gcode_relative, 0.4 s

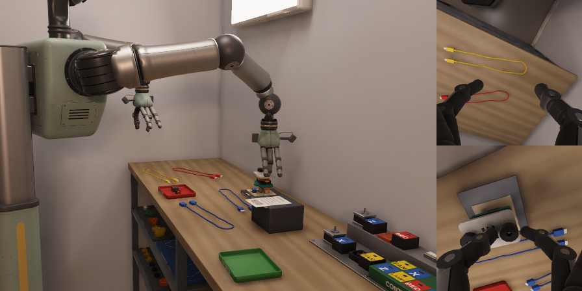R 658 -292 107, 0 0 -100, -59 -80 0, 30, tips 0 -25 145, 23 103 129, 0 23 146, -23 103 129. L 501 301 211, 0 0 -100, -1 100 0, 70, tips 0 44 145, 23 -102 129, 0 -43 147, -23 -103 129. Base. Camera -401 -1272 431, 64 75 -16, 76 -64 2

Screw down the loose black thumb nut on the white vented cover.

T1 G91 G1 X0.3 Y0.0 Z-0.2 A-0.2 B-0.1 C45.1 S21.7
T1 M100 (thumb) 0.0 4.5 0.1
T1 M100 (middle) 0.0 -5.3 0.1
T2 G91 G1 X0.0 Y0.0 Z0.0 A0.0 B0.0 C0.0 S70.2
